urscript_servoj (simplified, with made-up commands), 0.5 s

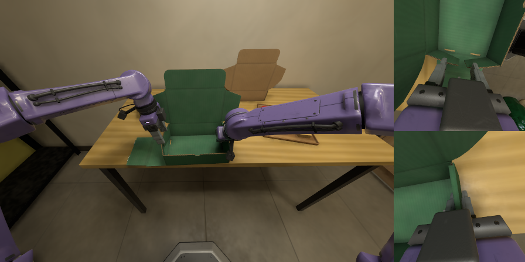R joints 151 22 33 117 -66 -45 85, 532 -128 27, 51 2 -86, 4 -100 0, 15. L joints 133 37 58 95 -24 -91 -17, 508 133 84, 2 -18 -98, -100 -1 -2, 59. Torso joints 494. Base. Head -1 43. Camera 128 -2 456, 73 -1 -68, -2 -100 0
right: servoj([2.6267, 0.3782, 0.5840, 2.0369, -1.1493, -0.7911, 1.4768])
right: rq_move(214)
left: servoj([2.3134, 0.6386, 1.0084, 1.6635, -0.4192, -1.5835, -0.2881])
left: rq_move(96)
set_torso([0.494])
set_base([0.000, 0.000, 0.0000])
set_head([-0.0181, 0.7537])

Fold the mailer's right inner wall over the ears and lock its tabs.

right: servoj([2.6420, 0.3605, 0.5625, 2.0626, -1.2239, -0.7425, 1.5246])
right: rq_move(217)
left: servoj([2.2952, 0.6258, 1.0024, 1.6500, -0.4132, -1.5862, -0.2921])
left: rq_move(91)
set_torso([0.492])
set_base([0.000, 0.000, -0.0003])
